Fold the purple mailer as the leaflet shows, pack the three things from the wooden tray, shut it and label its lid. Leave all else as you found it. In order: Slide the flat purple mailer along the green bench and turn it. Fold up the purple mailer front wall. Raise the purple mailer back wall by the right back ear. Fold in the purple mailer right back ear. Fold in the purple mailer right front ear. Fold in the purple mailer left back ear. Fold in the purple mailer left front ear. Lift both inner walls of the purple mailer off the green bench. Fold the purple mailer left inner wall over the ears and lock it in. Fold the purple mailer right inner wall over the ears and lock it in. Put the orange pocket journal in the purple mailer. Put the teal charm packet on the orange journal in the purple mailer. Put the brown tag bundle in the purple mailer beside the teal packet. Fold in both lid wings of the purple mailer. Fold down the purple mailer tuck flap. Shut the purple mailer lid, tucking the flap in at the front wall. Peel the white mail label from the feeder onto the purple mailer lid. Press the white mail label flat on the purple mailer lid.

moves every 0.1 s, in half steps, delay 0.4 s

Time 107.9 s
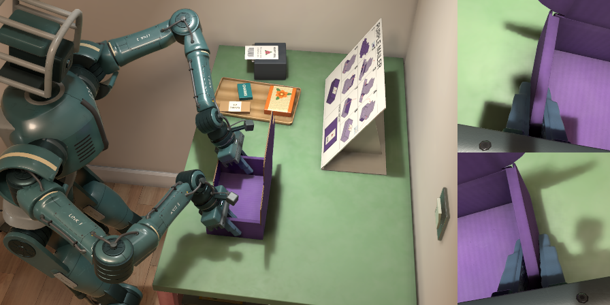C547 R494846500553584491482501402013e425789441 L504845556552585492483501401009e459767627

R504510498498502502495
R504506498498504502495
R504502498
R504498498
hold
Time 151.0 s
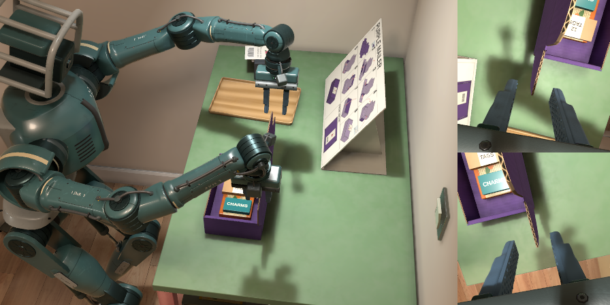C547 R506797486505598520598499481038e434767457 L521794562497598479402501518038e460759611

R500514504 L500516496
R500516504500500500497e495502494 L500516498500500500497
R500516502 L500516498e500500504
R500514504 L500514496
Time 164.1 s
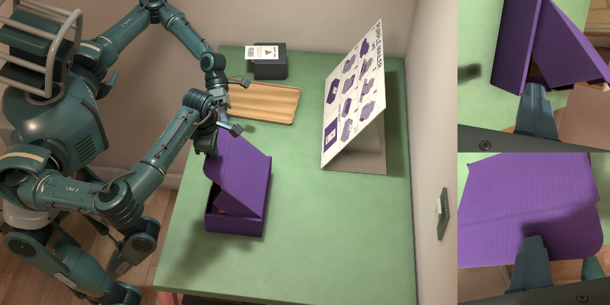C547 R480798525512598516484518403000e431759455 L487822568514560421488422439000e431776669

hold
hold
hold
L497504494
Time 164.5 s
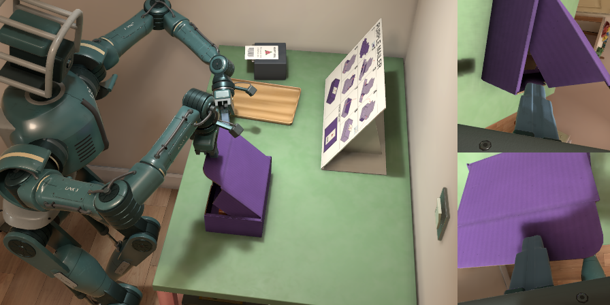C547 R480798525512598516484518403000e431759455 L487823567504552415491415448000e434781668

L497510486
L495520476
L495524468
R499502506 L495522468
R500502514 L495516472
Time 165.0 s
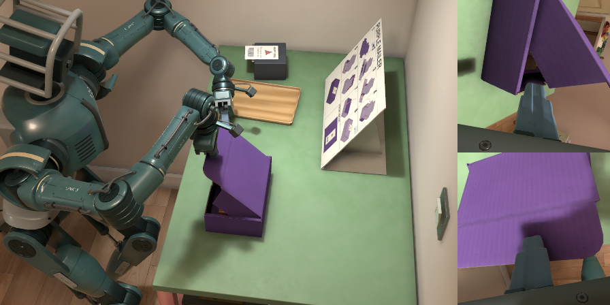C547 R480798525512598516484518403000e431759455 L487824566504552415492415448000e434782668

R501504524 L496516480
R501508532 L499520488e509500491
R500508536 L499518494
R500508538 L500512498
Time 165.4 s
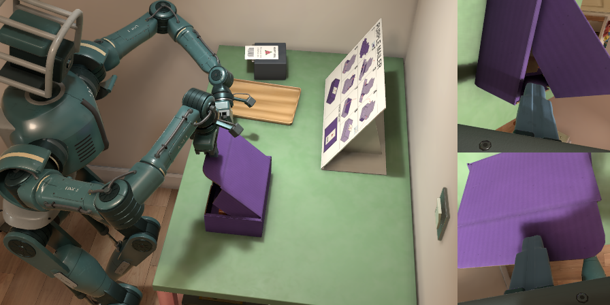C547 R480798526512598516484518403000e431759456 L486828560504552415492415448000e438783665

R502508538
R502508536
R497512528
R492518521
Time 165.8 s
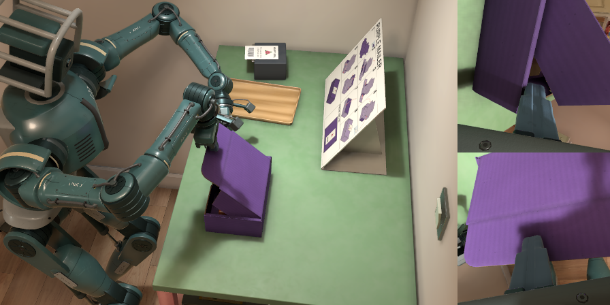C547 R480799533512598516484518403000e433759460 L485831557504552414491415448000e440783663

R486524516500502498500
R483530508499502494500
R485534506499502488500e493498487
R488538503499502486500e493498489
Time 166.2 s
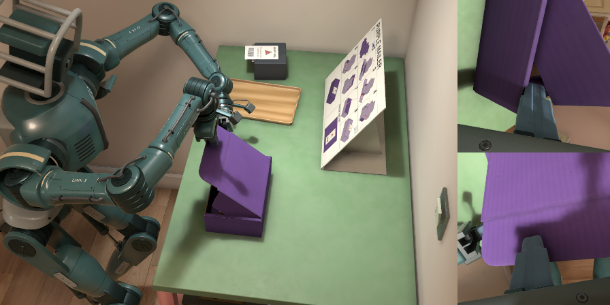C547 R479802540512598516484518403000e436759466 L485831557504552414491415448000e440783663

R494538503498504482500e497504490
R500540500496506478500e499504494
R506540499495506476500e500502498
R512540499495504476500
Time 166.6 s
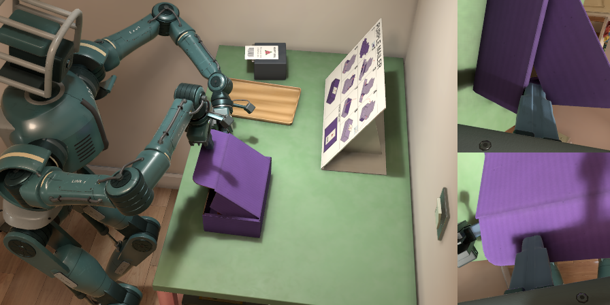C547 R476808541519597515484518403000e436760465 L485831557504552414491415448000e440784663

R518540498496504478500 L498508500502502502500
R522536496498504480500
R522528496498504484500
R518520496497502490500
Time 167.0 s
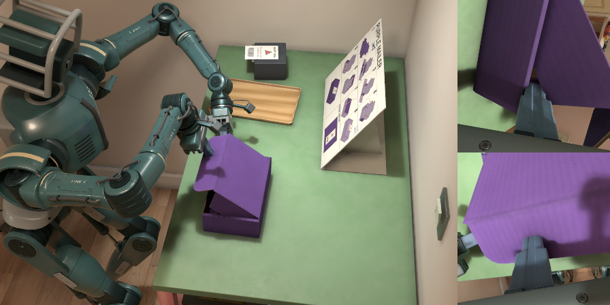C547 R476815541536593511484518403000e435760463 L485831557505552415491415448000e440784663

R504508498500500500500
R494492501501498510500 L498508500
R486478501502498520500
R484468502505496524500
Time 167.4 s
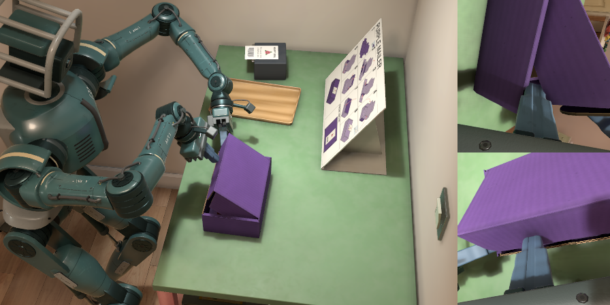C547 R480820541549587508484518403000e436761463 L485831557504552415491415448000e440784663

R490470501504496522500
R496478500502496516500
R500488500501498508500
hold
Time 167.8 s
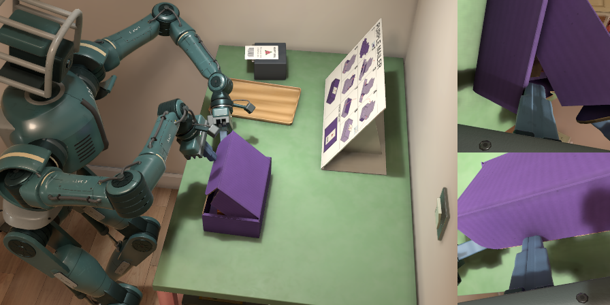C547 R478817541541591510484518403000e436761464 L485831557504552415491415448000e440784663

hold
hold
L498500502
L499492506
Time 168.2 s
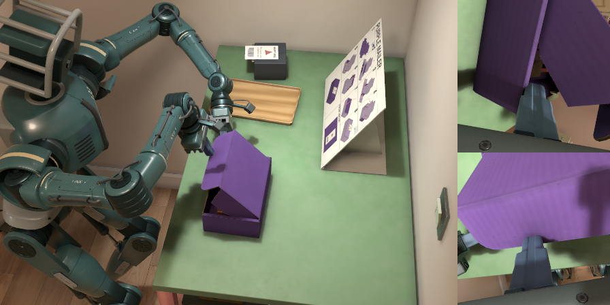C547 R476813541532594512484517403000e435760463 L485831557504552415491415448000e440784663

L502482516
L505476526500500500510
L510478533500502498506
L516480535500504496510
L523482524501508492500
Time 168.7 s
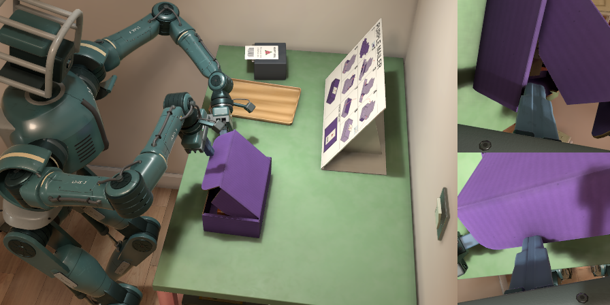C547 R476813541532594512484518403000e435760463 L485830558503552415491415447000e440783663

L531486509501512488520
L536488496500516486500e527496475
L537488490502518484515
L537488488502518482500
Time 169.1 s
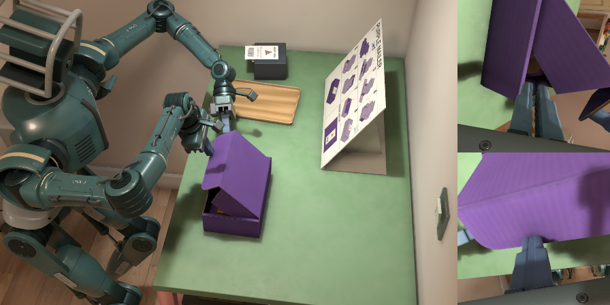C547 R476813541532594512484518403000e435760463 L488825565503552415488416448010e436783666

L537490488500518484515
L539490488500518484500
L539490488502518484516
L537490488502518482500e528512465
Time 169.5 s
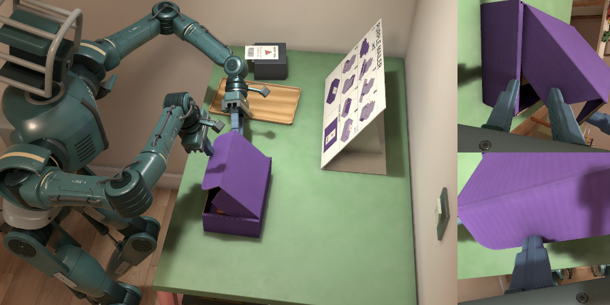C547 R476813541532594512484518403000e435760463 L496822564498553415472419449037e441782662

Re498496500 L537488488500518482516e526518463
L539490490500516484500e526512461
L539490488502516484515
L537490488502518484500
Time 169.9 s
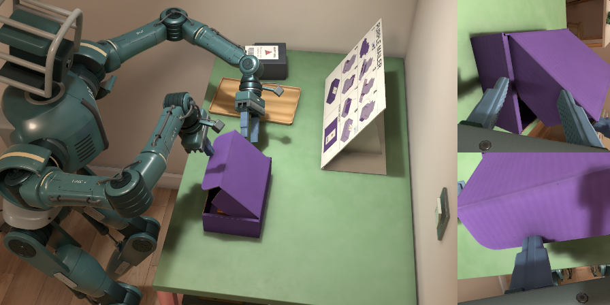C547 R476813541532594512484518403000e435760463 L504820561493554416455424454061e448783655

L537488490500516484508
L529492493501512488500
L517496494501508492500
L508496495
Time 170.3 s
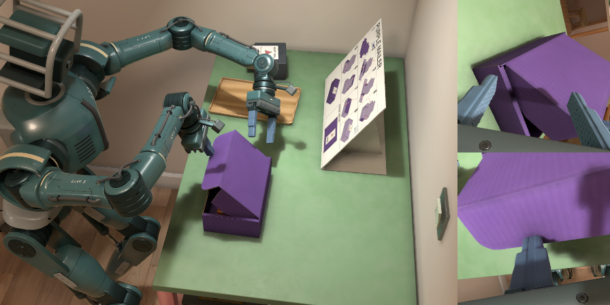C547 R476813541532594512484518403000e435759463 L512817559489556418439431461085e454785646

L504498500500500498500
hold
L500502500
L500502498
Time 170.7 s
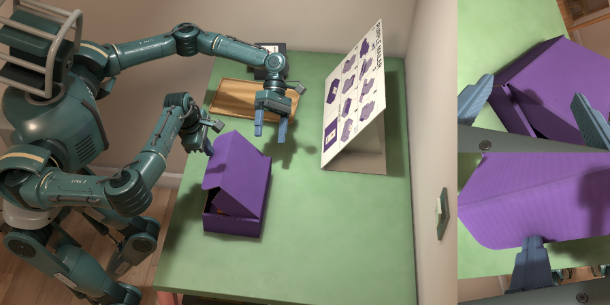C547 R476813541532594512484518403000e435759463 L517815557487558419431436466090e458785637

L499502490
L496502478500502500500
L492506463
L488508449500502500500
L488508443
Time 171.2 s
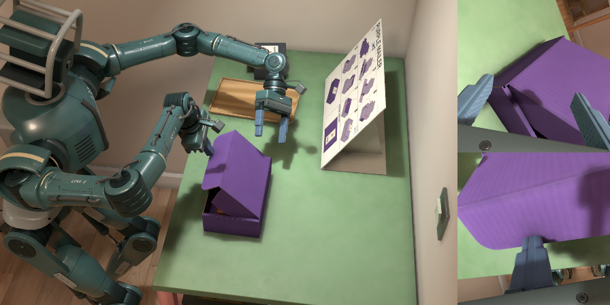C547 R476813541532594512484518403000e435759463 L518815557487558419431437466090e458785637

L488508445500502502500e511494471
L489510453e509496473
L490512465
L488520481
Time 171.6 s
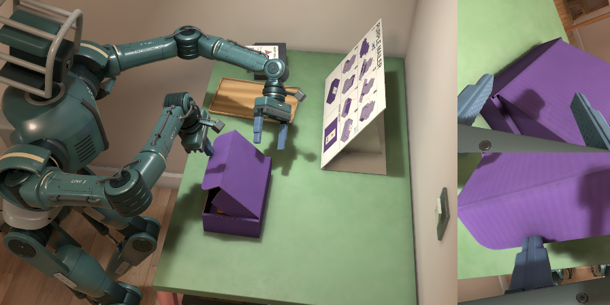C547 R476813541532594512484518403000e435759463 L516816550486558419430437467090e459786633

L487526493
L492522501
L494516503
R502502502 L496512502
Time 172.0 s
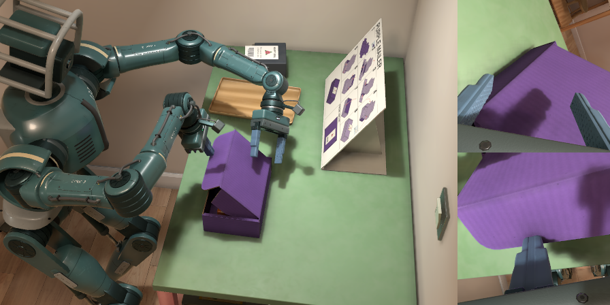C547 R476813541532594512484518403000e435759463 L514818539485558420430436468090e461786628

R505502508500502500500 L498512500
R503510514500504496500 L496516500500502500500
R500520520499504492500 L492522501
R498526516499504488500 L492520501
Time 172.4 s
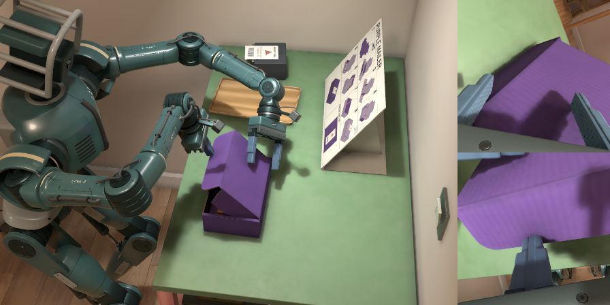C547 R476813541532594512484518403000e435759463 L511823539485558420430436468090e461788630

R499528510499504486500 L494516501
R504526504498504484500
R510520501496504484500 L496508502
R512516499497502486500
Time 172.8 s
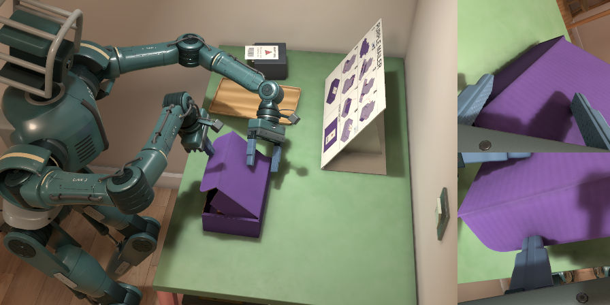C547 R477816544535593510482517403000e436760466 L511826539485557419430436468090e460790630

R510514499499502488500 L498506500
R510516499499502488500 L498508500
R510516497499502490500e503500506 L498508500
R510516497499502492500e503500506 L498508500
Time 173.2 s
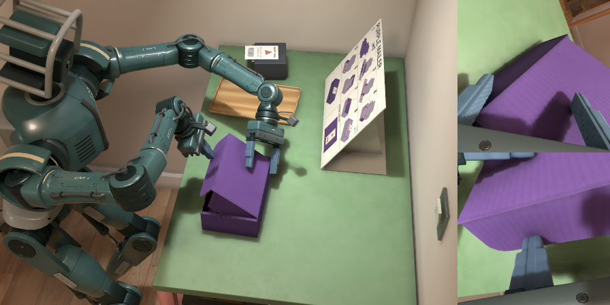C547 R477821545545589507481518403000e437760468 L510828539484557419430436468090e460791631

R512516497497502492500 L498512500
R508518497497502492500 L498516500
R502520498499502492500 L498520500
R500520498499502494500 L498520500
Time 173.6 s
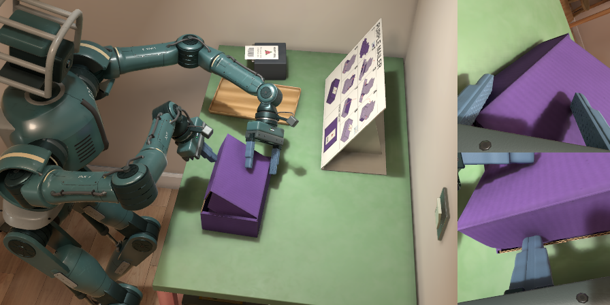C547 R478824545553585506482518403000e438761469 L510828539485557419430436468090e460791631

R498520498 L498520500
R498520498498500498500 L498520500
R500518498 L498520498
R500514500
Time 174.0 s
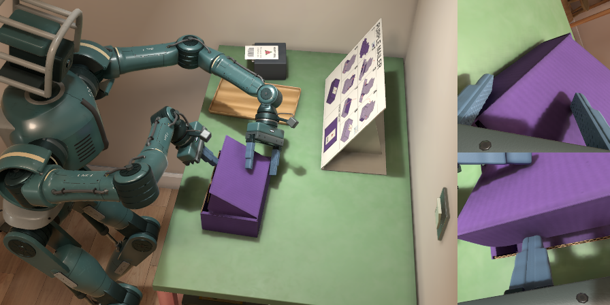C547 R479827545558582504482518403000e438762470 L510829539485557419430436468091e460792630

R502510500 L496518500
L496520500
R504502498 L496524500
L496526500
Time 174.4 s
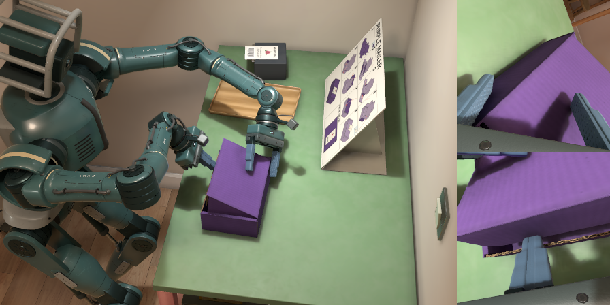C547 R478831545559581504482518403000e439764471 L510831539485557419430436468090e460793630

L496528500
hold
hold
L498514500
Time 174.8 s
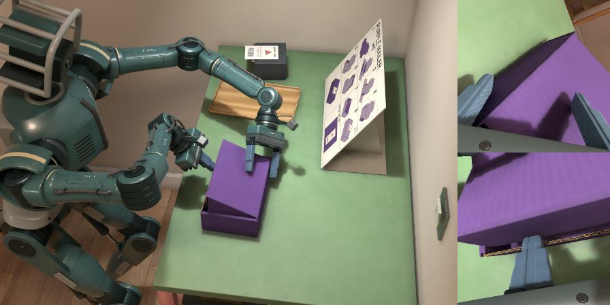C547 R478833545559581504482518403000e440765471 L510832539485557419429437469090e460793630

hold
R504498498
R498496498
R490490501
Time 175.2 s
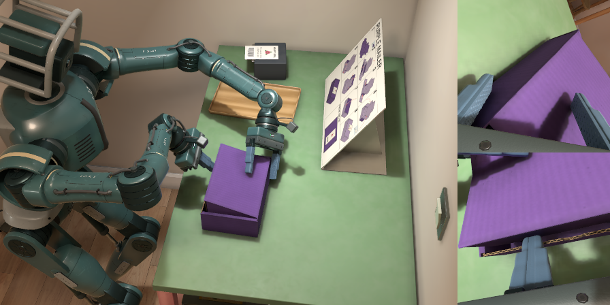C547 R478833545559581504482518403000e440765471 L510833539484557419430436469091e460794630

R482484500 L496514502502502496500
R473480493500498502500e491482489 L496516502501506492500
R469474475502492504500e478478462 L497514506499512486500
R467470457505488506500e467480433 L495512509498516482500e500500502
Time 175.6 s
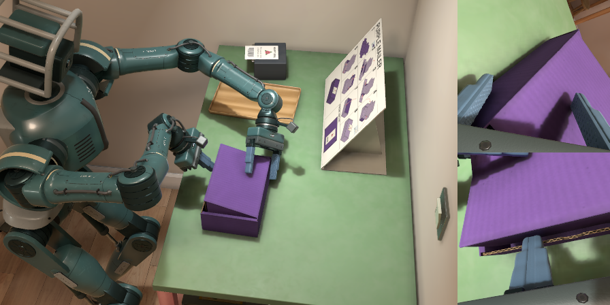C547 R477833545559581504482518403000e440765471 L510834539484557419430436469091e460795630

R467470437505484510500e450486407 L495516509498514482500
R468468423505480512500e432494391 L497516506498510484500
R467466419507478511500e418502388 L498518504501506490500
R470466423507480509500e413506401 L500516504
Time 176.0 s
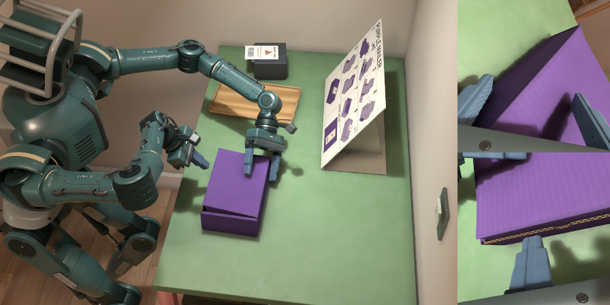C547 R472828543558581506484518403000e437761467 L509835539483557419425439473091e460796630

R477474440505484508500 L498518504
R486484461503490506500
R494492483500496504500
R499498494
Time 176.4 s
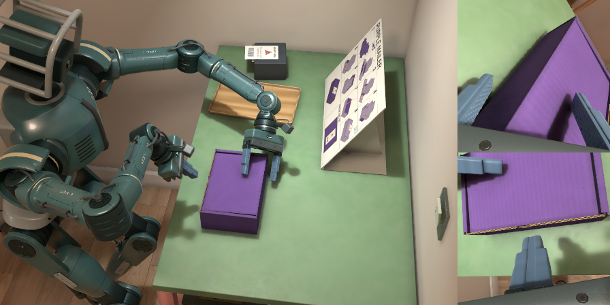C547 R464821527549585517496522403000e423759445 L509836540483556419418446480091e459796631

hold
hold
hold
hold
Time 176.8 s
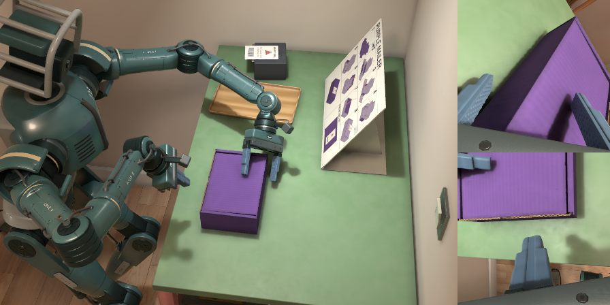C547 R460817518544587524504525403000e412761434 L509837540483556419418446480091e459797631

R502502500
hold
R502502500
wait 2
R507498491500494500500 L500508504
R512494479498488500500 L504498504506502495497
R518490462498480500500 L507482507
R523488449498472502500 L509464513504498496489
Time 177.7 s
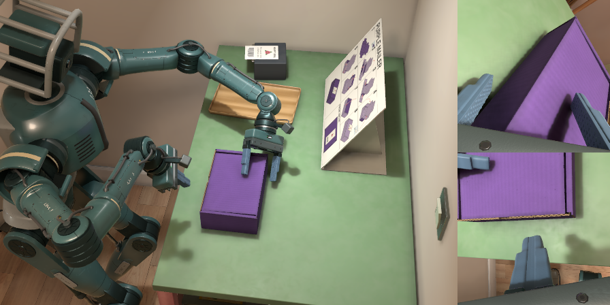C547 R460817517544587523503525403000e412761434 L509837540483556419418446480091e459797631

R526486441498470502500 L509448527507496491500
R526484441496470500500 L507444546511492489487
R526484441496470500500 L504442560513490487500e482448554
R528486441496468500500e489508495 L503442566515488486486e474444557
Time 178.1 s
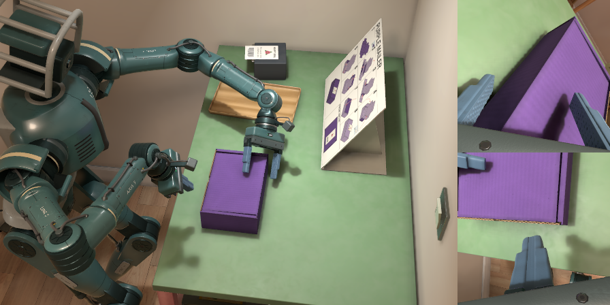C547 R464815511540587527514524404000e408764430 L510834541483558420418447479084e460795631

R526486441496468500500e487506493 L503442566515488486500e474450553
R524488443498470500500e491504495 L503446562515490486492
R519490456498478500500e500508498 L501460548511492491500
R513494472498486498500e502504500 L500474534507494493500
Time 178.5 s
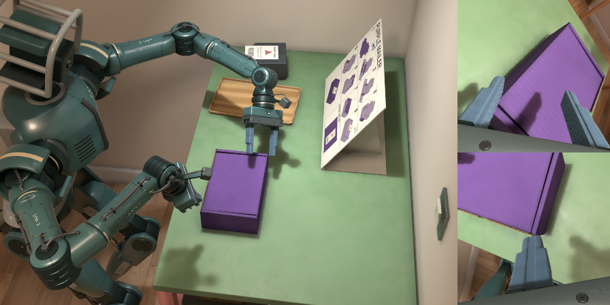C547 R469812498531589534535523409000e400768425 L511822552494565425415457470063e457786640

R507498487498492498500 L497490530509498493500
L494500537511500491500
L488510556518500484500
L484514576524502479497
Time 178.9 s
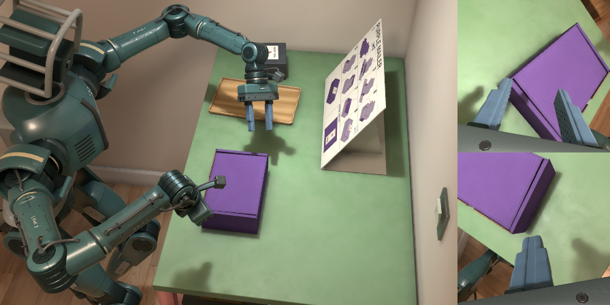C547 R474810487523589538552522418000e399769424 L511811564505572431414468460050e451777650

L481514587528502477500
L481516588528502477497
L481516588528500477500e445496548
L481514588528500477500
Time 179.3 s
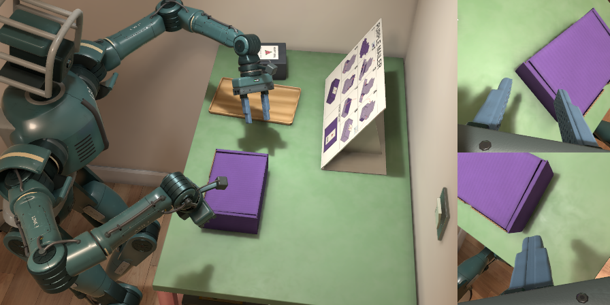C547 R474810486523589538554521419000e399770424 L509812574514579440412481456050e446775656

L481512588527502475500
L481512588529502475500
L481512588530500477500
L481510588528500477496
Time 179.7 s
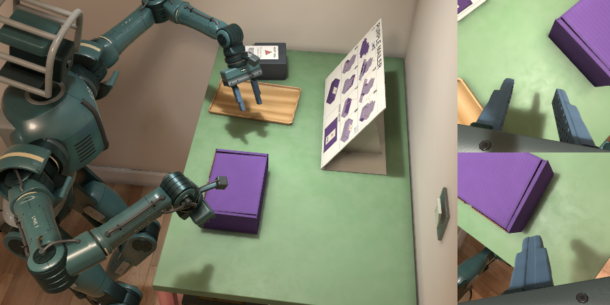C547 R474810486523589538554521419000e399770424 L505815594528586457411507455046e435774667

L481510588528502477500
L481510588528500477497
L481510588528500477500
L481510588528500477500
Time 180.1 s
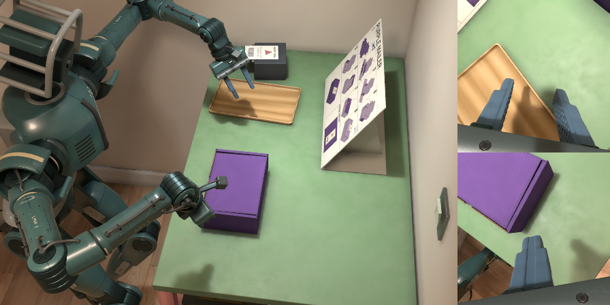C547 R474810486523589538554521419000e399770424 L501818614544586475414533460046e421777676

L481508588528500477500
L479506587529502475500e416532509
L479508587529502475500e414532505
L481506587528500477496e421530498
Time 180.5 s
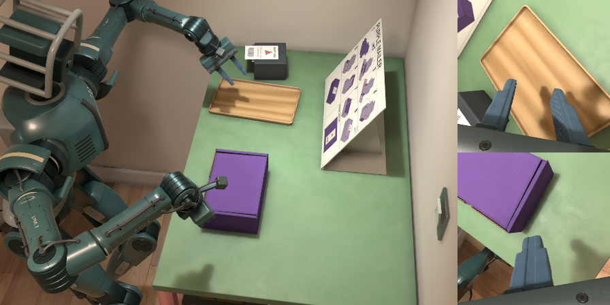C547 R474810486523589538554521419000e399770424 L497820633560580493422555470041e406783682

L481506587528500477500
L481506585526500477500
L488512572522500482500
L498514557518500484500
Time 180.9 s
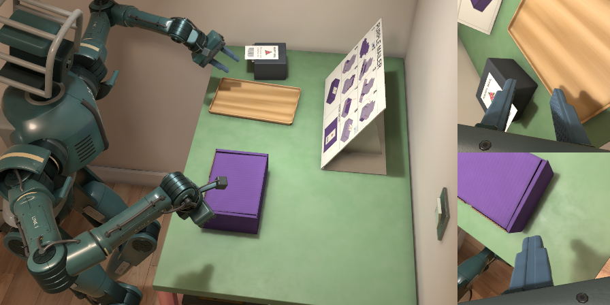C547 R474809486523589538554521419000e399770424 L492822653574567508434574485041e388790684

L512522539511500491500
L525528524506500495500
L529528511
L525524505
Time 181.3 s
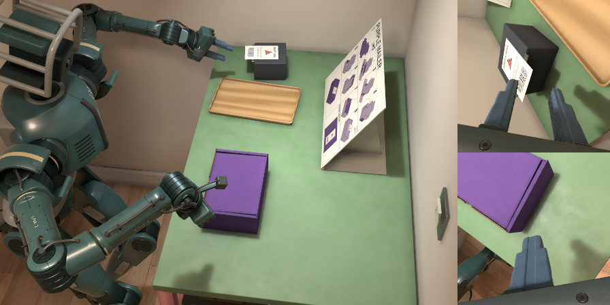C547 R474810486523589538554521419000e399769424 L489824670583552519447585500037e372794682

L514512502
hold
L500500500
hold
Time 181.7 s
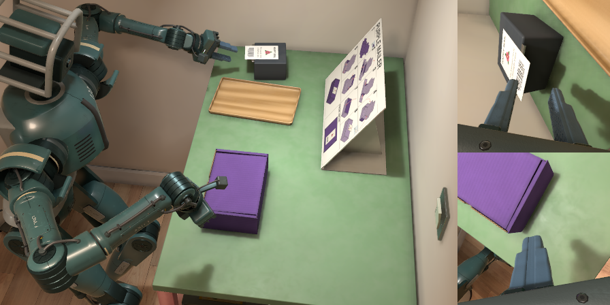C547 R474810486523589538554521419000e399769424 L494829674585548521450586503037e374794683

L500500500500500500497
L506502503e506508499
L515504508
L523506512
L529506511500502500500
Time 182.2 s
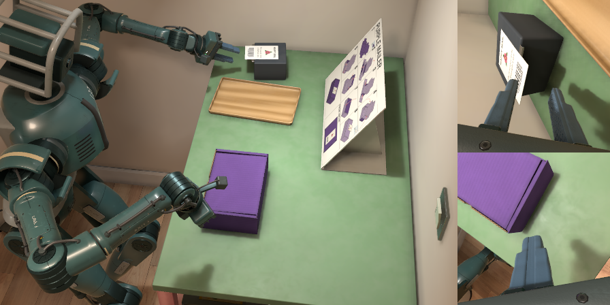C547 R474810486523589538554521419000e399769424 L495830675585548521450586503035e376794683

L531504509
L529502507
L523500504
L514498502500500500494
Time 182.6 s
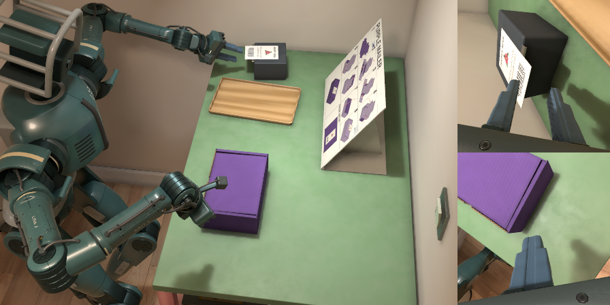C547 R474810486523589538554521419000e399769424 L499831677585548521450587503034e379794683

L506498501
L502496500500500498485
L502494500
L502492500500500500488
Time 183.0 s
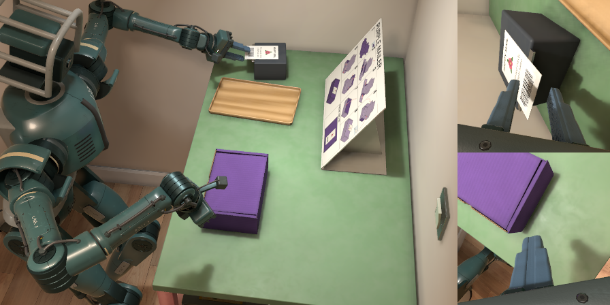C547 R474810486523589538554521419000e399769424 L505832678585548520450586504034e385792684

L502490502
L502490502500500500492
L502492502
R500500500 L500498502
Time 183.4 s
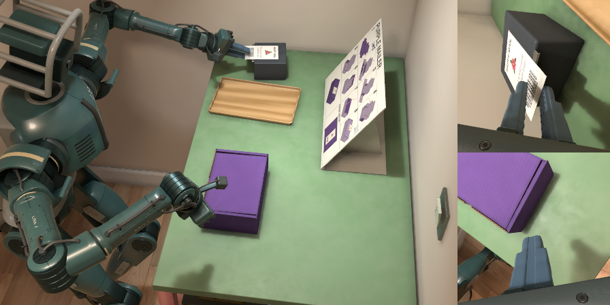C547 R474810486523589538554521419000e399769424 L506831678585548520451587503012e386792684

hold
hold
hold
L496498502
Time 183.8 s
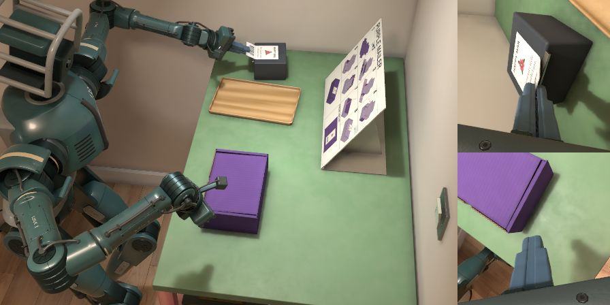C547 R474810486523589538554521419000e399769424 L506828678586547520451587503000e386791684

L496492502
L492480501
L490470501
L496458500
L500450500e496502500
